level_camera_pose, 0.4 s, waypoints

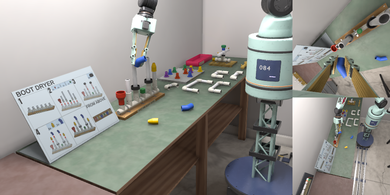R -68 362 1562, -21 89 -40, 93 31 19, 30. Base. Camera 650, -2 34 94, 100 6 0
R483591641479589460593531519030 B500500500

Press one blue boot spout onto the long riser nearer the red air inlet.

R481587648472580447596525488000
